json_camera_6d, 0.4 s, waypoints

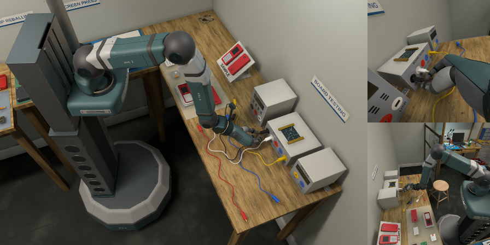R 307 51 1249, 74 -7 67, 45 80 -41, 2, tips 15 34 124, 16 59 125, 6 43 73. Base. Camera 1908, -2 -56 -83
{"arm": {"position": [0.307, 0.051, 1.249], "rotation": [0.499, -0.601, -0.624, 0.446, 0.796, -0.409], "gripper": 0.002, "thumb": [0.015, 0.034, 0.124], "index": [0.016, 0.059, 0.125], "middle": [0.006, 0.043, 0.073]}, "base": [0.000, 0.000, 0.000]}

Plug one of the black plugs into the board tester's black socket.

{"arm": {"position": [0.308, 0.050, 1.248], "rotation": [0.501, -0.602, -0.621, 0.447, 0.795, -0.410], "gripper": 0.004, "thumb": [0.016, 0.033, 0.124], "index": [0.015, 0.061, 0.125], "middle": [0.006, 0.043, 0.075]}, "base": [0.000, 0.000, -0.001]}
